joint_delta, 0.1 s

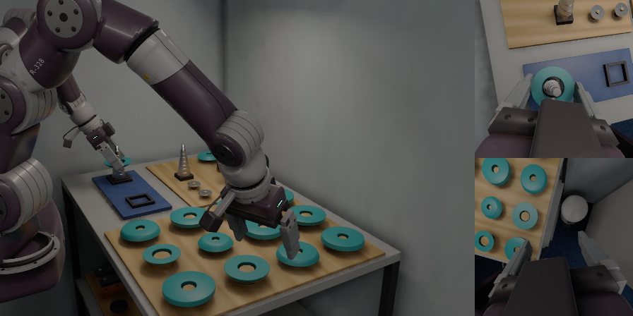R joints 38 13 19 103 35 39 -89, 432 -375 176, 37 17 -91, 42 -91 0, 94. L joints 48 13 41 97 65 33 -124, 406 405 80, 50 -18 -85, -33 -94 1, 82. Torso joints 670. Base. Camera 24 -967 579, 48 81 -33, 86 -51 1

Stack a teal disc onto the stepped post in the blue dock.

R500500500500500500499500 L501519544468549486442488 B500500500
